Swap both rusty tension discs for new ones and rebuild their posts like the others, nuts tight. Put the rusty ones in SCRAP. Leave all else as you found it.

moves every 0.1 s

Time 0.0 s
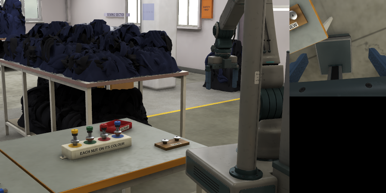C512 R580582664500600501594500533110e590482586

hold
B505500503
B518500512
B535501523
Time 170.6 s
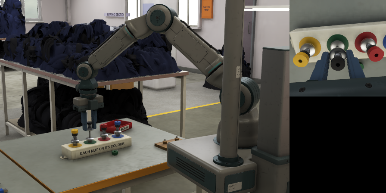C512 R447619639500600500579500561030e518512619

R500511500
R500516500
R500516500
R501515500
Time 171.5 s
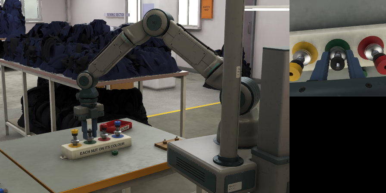C512 R447628639500600500579500561030e515516620

R500501500500500500512
hold
hold
hold
R500498500
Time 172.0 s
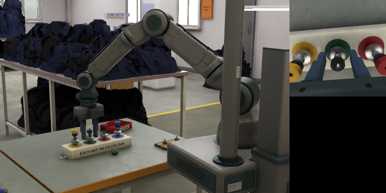C512 R447628639500600500579500561042e515516620

R500492500
R500484500
R500474500
R502468500500500500496
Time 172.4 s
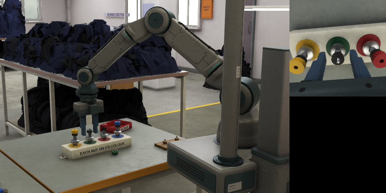C512 R447623639500600500579500561042e517513619

R508470498
R517477494
R532488489
R544497485
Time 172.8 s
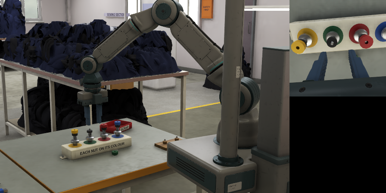C512 R452613638500600500579500561038e524505617

R548511484
R544523485
R530538489
R517546494
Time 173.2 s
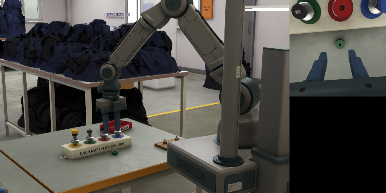C512 R471621631500600500579500561038e530499615

R507543498
R502532499
R501516500
hold
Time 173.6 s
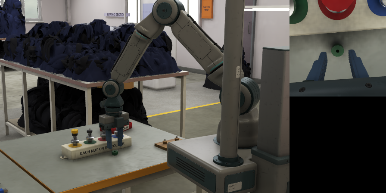C512 R473635631500600500579500561038e524505617

R500500500
hold
hold
hold
R500507500
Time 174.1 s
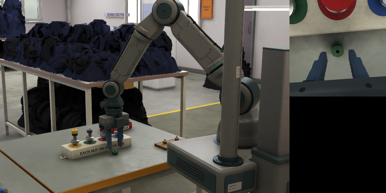C512 R473635631500600500579500561038e523505617

R500514500
R500518500
R499516500
R500510500500500501500
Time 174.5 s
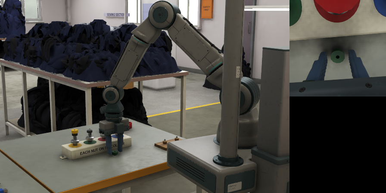C512 R473641631500600500579500561038e520509618

hold
hold
R500499500500500500462
hold
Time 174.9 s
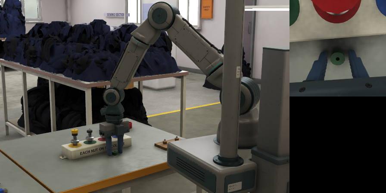C512 R473642631500600500579500561038e520510619

R500500500
hold
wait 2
R500491500
R500480500
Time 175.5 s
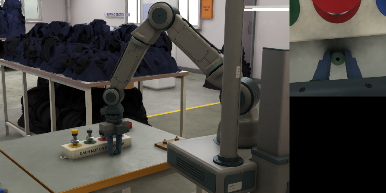C512 R473641631500600500579500561024e520509618

R500465500
R499456500
R493452503500497500500
R485454506500494499500
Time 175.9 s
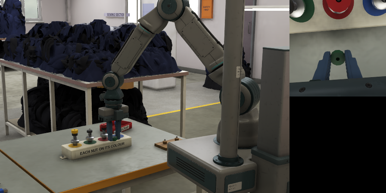C512 R472625631499600500578500562024e529501615

R472465510500492499500
R461477514500491500500
R456490516500491500500
R457497515500492500500
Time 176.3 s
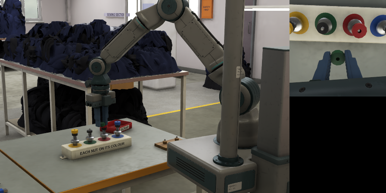C512 R458614636500600500570500571024e526503617

R468502511500492500500
R479504507500488501500
R491503503500472501500e499509514
R497501501500454500500
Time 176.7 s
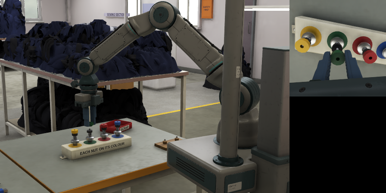C512 R448615639500600500553500585024e521510621

R500500501500444500500
R500499500500442500500
R501500500500442500500
R501500500499442500500
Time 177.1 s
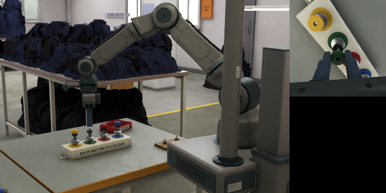C512 R448615639500600500477499597024e523512628

R500500500499442499500
R500500500500441500500
R500500500500441500500
R500500500500442500500
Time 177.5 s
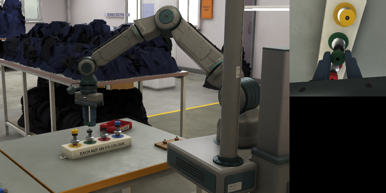C512 R448615639500600500418500558024e526515635

R500500501500442500500
R500501500500441500500
R500500500500441500500
R500500500500442499500e505515519
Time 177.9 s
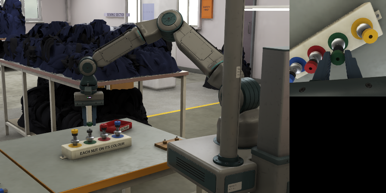C512 R448615639500600500405500470024e528519641

R500499500500442499500
R501500501499442500500
R500500500499441500500
R500500500500445500500
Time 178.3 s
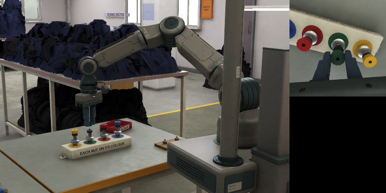C512 R448615639500600500447500415024e530525649

R500502500500464500500
R501504500500485500500
R501504500
hold
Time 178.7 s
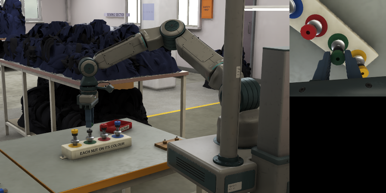C512 R448616639500600500487500401024e530527651

hold
hold
R500501500
R500502500
R500504500
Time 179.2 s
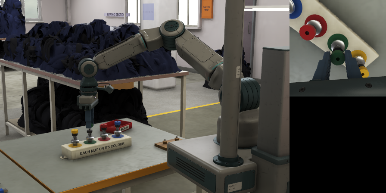C512 R448617639500600500487500401024e530527651

R500505500
R500506500
R500505500
R500503500
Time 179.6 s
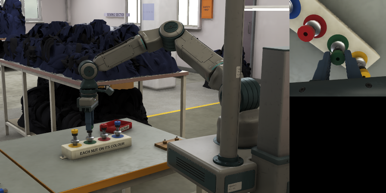C512 R448619639500600500487500401024e529528651

R500502500
hold
hold
R500502500500522500500
R500501500500545500500
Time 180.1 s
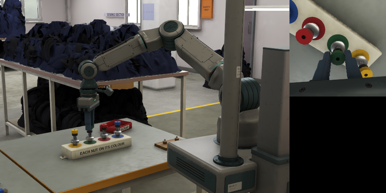C512 R448619639500600500469500405024e529528650

R500501500500557500500
R500501500500558500500
R500501501501558500500e495489487
R500501501501558500500
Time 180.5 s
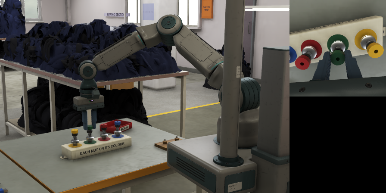C512 R448619639500600500410500457024e527522645

R500501501500558500500
R500501501500558500500
R500501501501558500500
R500501501501558500500
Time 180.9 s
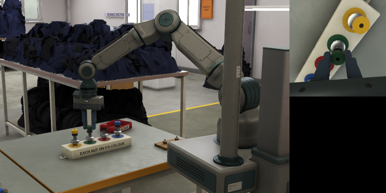C512 R447619639500600500406500535024e525518638

R501501501501558500500
R501501501501557500500
R501501501501557500500
R501501501501558500500
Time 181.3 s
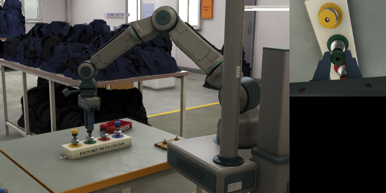C512 R447619639500600500461500592024e523515631

R501501501501558500500
R501501501501558500500
R501501501501558500500
R501501500501557500500
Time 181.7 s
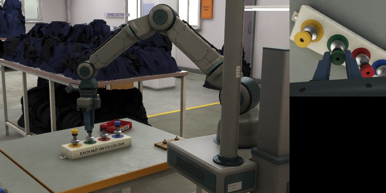C512 R447619639500600500540500592024e520512624

R501501500501557500500
R501501500500558500500
R501501500500558500500
R501501500501557499500
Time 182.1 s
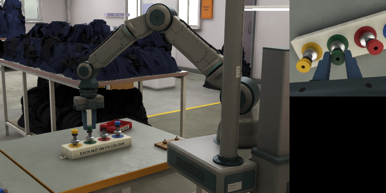C512 R447619639499600500594501535024e517511617

R501501500500557499500
R501501500500558500500
R501501500500558500500e494501485
R501501500501558499500
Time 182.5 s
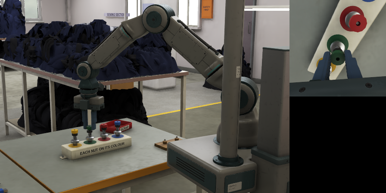C512 R447619639499600500590500457024e515511610

R501501500501557499500
R501501500500557500500
R500501500500558500500
R500501500501558500500
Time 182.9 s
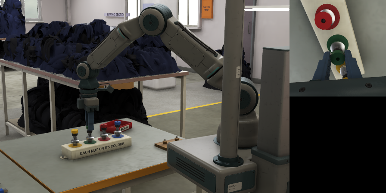C512 R448619639500600500531500405024e512512603

R500501500501558500500
R500501500500554499500
R500501500500535499500
hold
